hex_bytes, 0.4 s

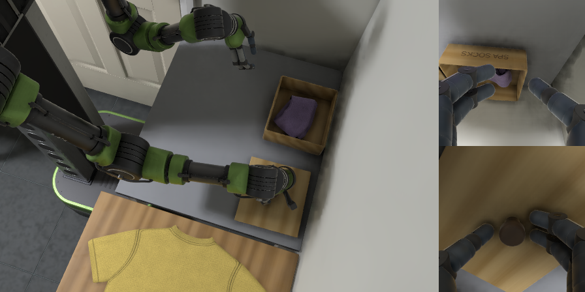R 171 1197 350, 0 100 0, -87 0 -49, 38, tips 0 -28 145, 12 27 146, -12 27 147. L 100 1049 728, 45 88 -14, 31 -1 95, 36, tips 0 27 145, 12 -26 147, -12 -26 146. Base. Camera 1225, 1 92 39, 100 -1 0

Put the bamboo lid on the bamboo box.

800800800800800800D1E8008518008007C27FF8007B2802800800800800800800B6F800800800800800800800800800800800800
